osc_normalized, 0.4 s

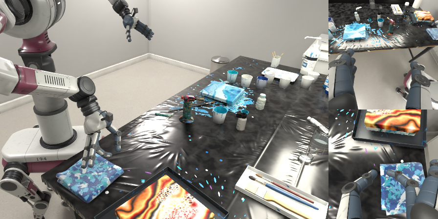R 383 -489 857, 39 -39 -84, -66 -75 4, 20, tips 0 -23 144, 23 101 131, 0 15 144, -23 100 131. L 511 242 1060, 45 -65 -61, -82 -57 0, 126, tips 0 76 145, 23 -74 147, 0 -74 147, -23 -74 147. Camera 471 -1117 1396, 12 85 -51, 99 -12 3

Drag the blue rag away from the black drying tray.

[-0.023, 0.034, -0.013, 0.023, -0.035, -0.079, 0.46, 0.000, 0.000, 0.000, 0.000, 0.000, 0.000, 0.000, 0.000, 0.000, 0.000, 0.000, 0.000, 0.000, 0.000, 0.000, 0.000, 0.000, 0.000, -1.00, 0.000, 0.000, 0.000, 0.000, 0.000, 0.000, 0.000, 0.000, 0.000, 0.000, 0.000, 0.000]
